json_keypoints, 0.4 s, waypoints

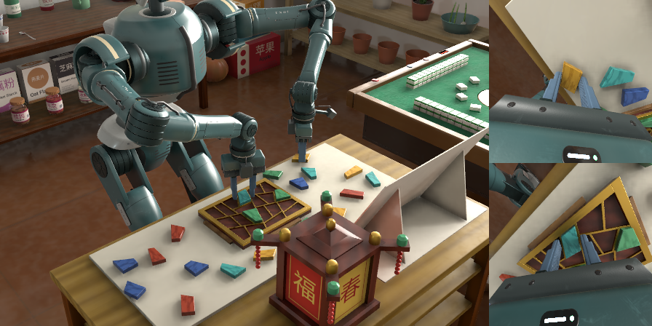R 376 -37 42, 0 0 -100, 56 83 0, 38. L 360 245 31, 0 0 -100, 65 -76 0, 35. Base. Camera 1298 -1035 991, -57 62 -53, 74 67 -1
{"right": {"points": [376.2, -37.4, 161.8, 359.9, -61.4, 41.8, 392.5, -13.4, 41.8]}, "left": {"points": [359.8, 245.0, 150.8, 377.4, 224.5, 30.7, 342.1, 266.0, 30.8]}, "base": [0.0, 0.0, 0.000]}

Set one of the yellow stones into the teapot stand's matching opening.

{"right": {"points": [376.2, -37.2, 167.4, 360.0, -61.2, 47.4, 392.5, -13.2, 47.4]}, "left": {"points": [359.9, 245.2, 161.8, 375.7, 226.6, 41.7, 343.9, 264.0, 41.8]}, "base": [0.0, -0.3, 0.000]}
